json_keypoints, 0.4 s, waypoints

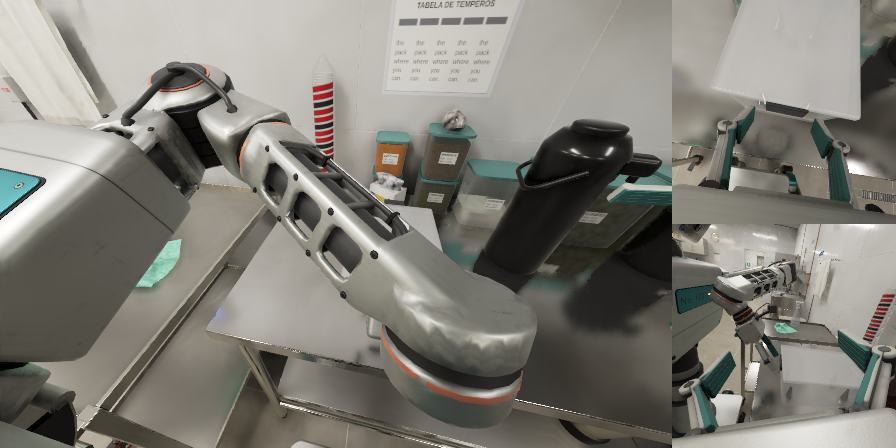R 385 -272 316, 7 100 -7, 94 -4 34, 144. L 391 -40 124, 58 0 -81, 0 -100 0, 86. Camera 150 17 486, 77 16 -62, 20 -98 0
{"right": {"points": [376.9, -391.2, 324.4, 307.9, -268.6, 287.9, 461.7, -274.9, 344.3]}, "left": {"points": [321.0, -40.2, 221.5, 391.1, -93.2, 124.1, 390.7, 13.0, 123.9]}}

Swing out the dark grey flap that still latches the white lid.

{"right": {"points": [376.8, -391.3, 324.4, 307.8, -268.7, 287.9, 461.6, -274.9, 344.4]}, "left": {"points": [327.0, -40.0, 213.0, 397.1, -93.2, 115.7, 396.6, 13.0, 115.3]}}
